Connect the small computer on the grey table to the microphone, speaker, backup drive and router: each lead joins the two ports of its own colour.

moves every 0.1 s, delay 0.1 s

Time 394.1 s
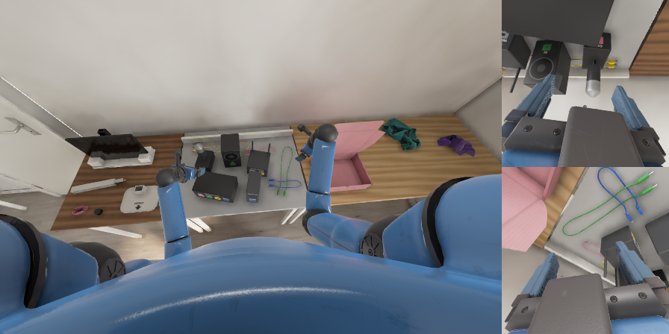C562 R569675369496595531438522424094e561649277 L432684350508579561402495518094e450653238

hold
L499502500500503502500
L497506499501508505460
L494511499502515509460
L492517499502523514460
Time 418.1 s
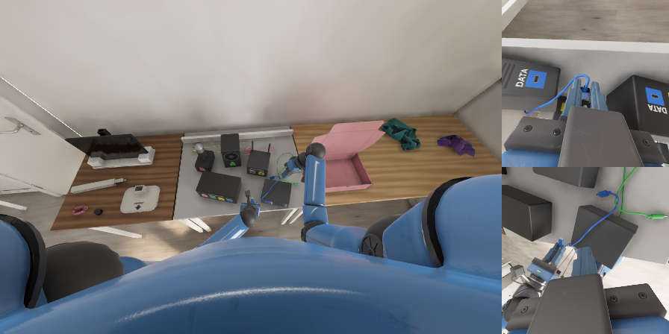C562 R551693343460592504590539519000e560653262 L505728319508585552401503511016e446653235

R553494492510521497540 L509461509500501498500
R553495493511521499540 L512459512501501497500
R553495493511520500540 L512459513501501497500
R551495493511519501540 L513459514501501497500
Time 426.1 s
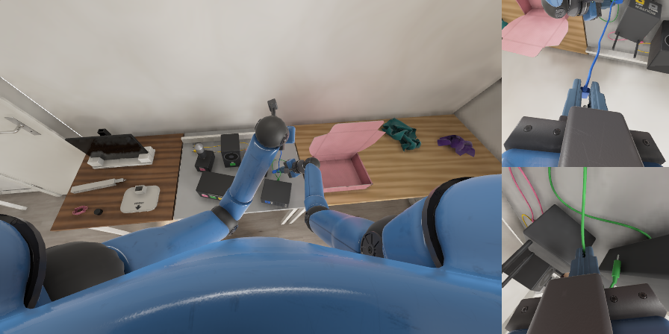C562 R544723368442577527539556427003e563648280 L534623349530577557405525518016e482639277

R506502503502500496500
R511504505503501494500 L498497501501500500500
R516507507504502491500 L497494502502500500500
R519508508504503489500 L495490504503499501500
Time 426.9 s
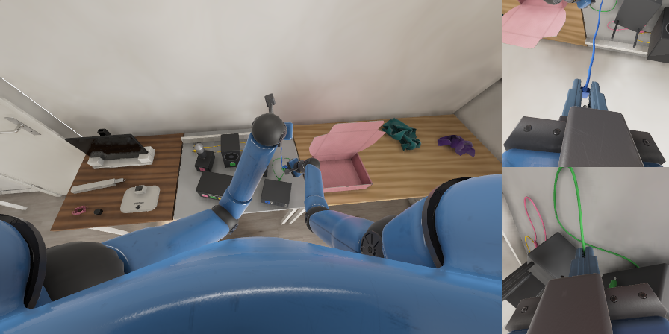C562 R555728374461584537548553430003e563648279 L530618352528573562404522518016e482638278

R520508509505502488500 L491483507506498501500
R520508509505503488500 L491482507506499501500
R519507509505503489500 L491484507506499501500
R519506509505502489500 L490485507506498501500
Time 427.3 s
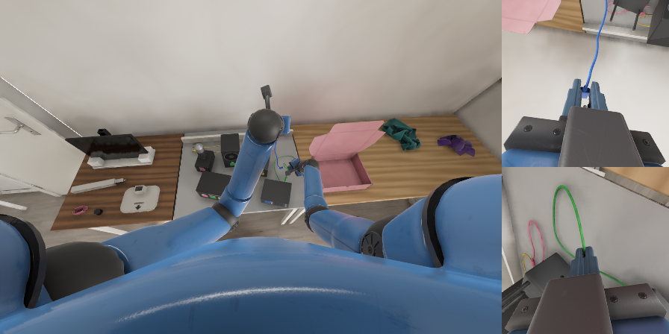C562 R564732378477586545555550433003e563648280 L526610355526567569403519518016e483637280

R519507509505502489500 L490485506506498501500
R520506509505503489500 L491484506506498501500
R520506509505503489500 L491484507506498500500
R519506508505503489500 L492484507506499500500
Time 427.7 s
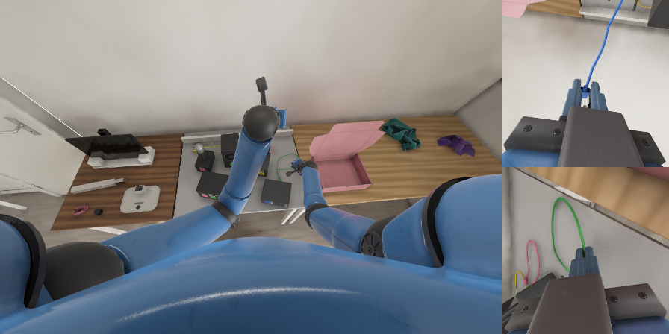C562 R573735382493585552560545434003e563647282 L522604358522561576403516516016e483636281

R517506507505502490500 L491484507506499501500
R512503506504501493500 L491485506506498501500
R508501504502501495500 L492486505505498501500
R504501501 L494489504504499501500
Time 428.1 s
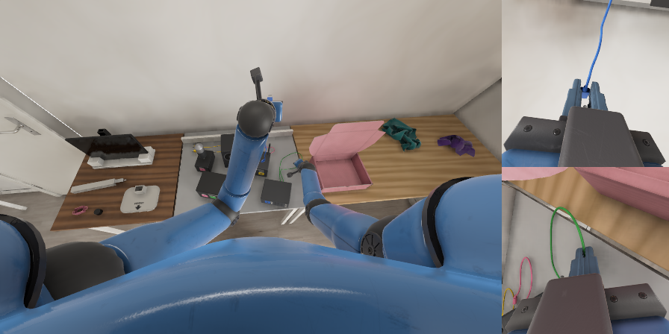C562 R580737386507581559565541436003e564645286 L518596361520553582402513515016e483635283

L496493502503500500500
L498497501
R500499500
L500499500
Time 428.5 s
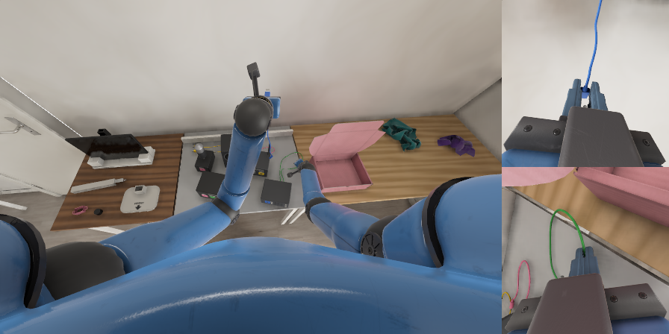C562 R581738386508580559565540436003e564645287 L516593363520551584402512515016e483635284

hold
hold
hold
hold
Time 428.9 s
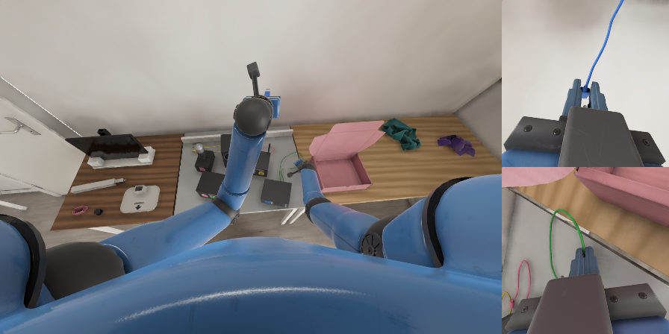C562 R581738386508580559565540436003e564645287 L516593363519551584402512515016e483635284

hold
hold
hold
hold
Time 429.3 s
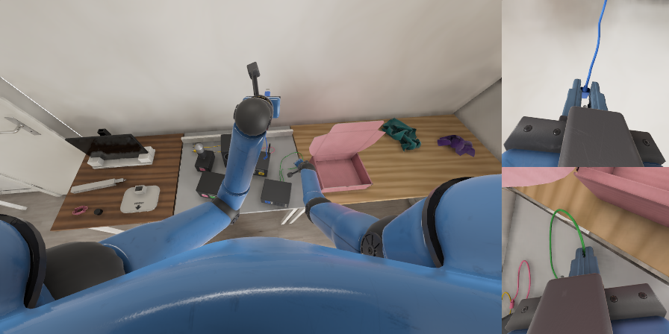C562 R581737386508580559565540436003e564645287 L516593363520551584402512515016e483635284

hold
hold
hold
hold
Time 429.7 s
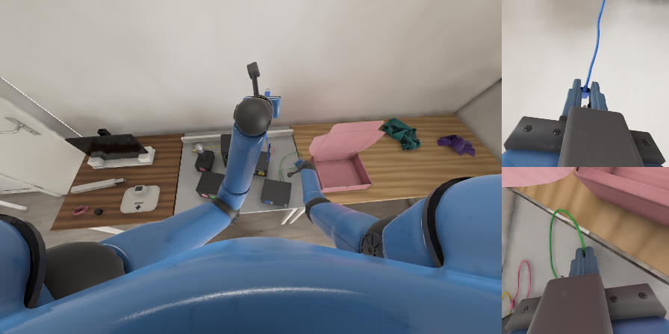C562 R581738386508580559565540436003e564645287 L516593363520551584402512515016e483635284

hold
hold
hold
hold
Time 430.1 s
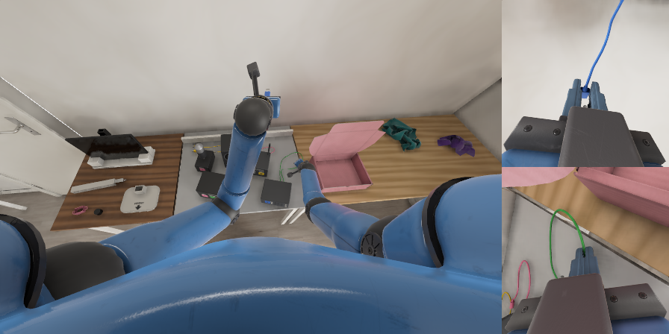C562 R581737386508580559565540436003e564645287 L516593363519551584402512515016e483635284

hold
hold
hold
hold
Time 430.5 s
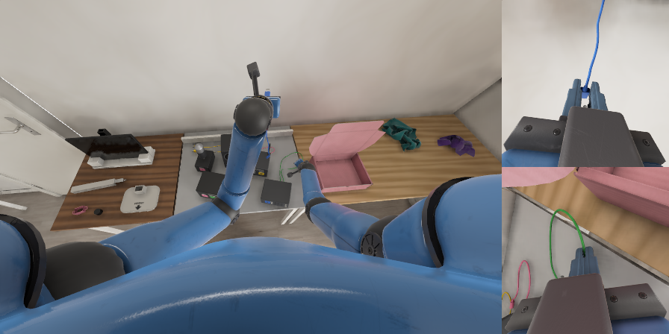C562 R581737386508580559565540436003e564645287 L516593363519551584402512515016e483635284

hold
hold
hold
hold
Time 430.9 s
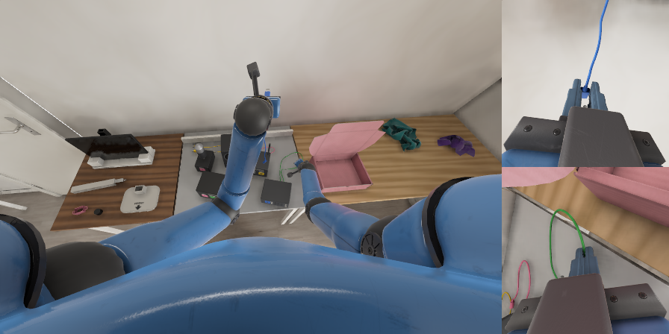C562 R581737386508580559565540436003e564645287 L516593363520551584402512515016e483635284

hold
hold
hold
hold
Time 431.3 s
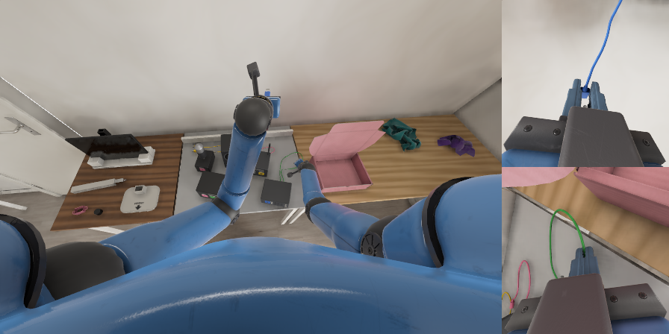C562 R581737386508580559565540436003e564645287 L516593363519551584402512515016e483635284

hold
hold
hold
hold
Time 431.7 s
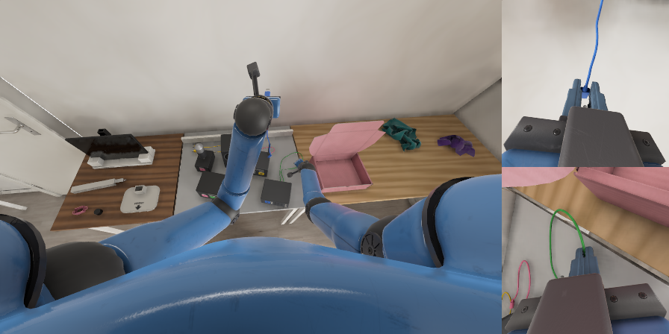C562 R581737386508580559565540436003e564645287 L516593363520551584402512515016e483635284

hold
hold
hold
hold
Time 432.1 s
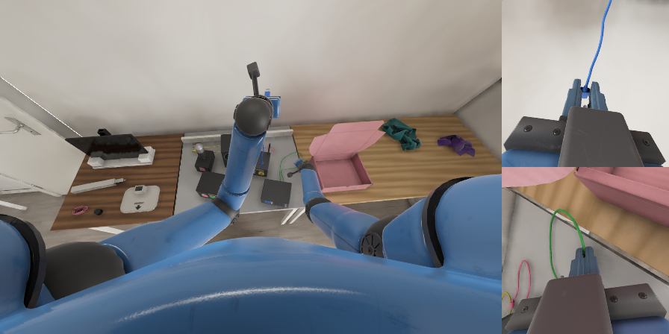C562 R581737386508580559565540436003e564645287 L516593363519551584402512515016e483635284

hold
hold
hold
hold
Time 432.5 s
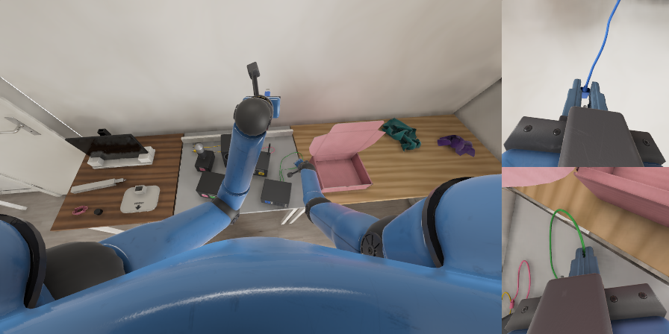C562 R581737386508580559565540436003e564645287 L516593363519551584402512515016e483635284

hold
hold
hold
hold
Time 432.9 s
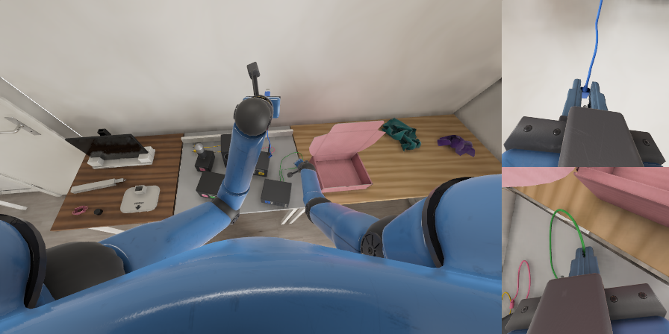C562 R581737386508580559565540436003e564645287 L516593363520551584402512515016e483635284

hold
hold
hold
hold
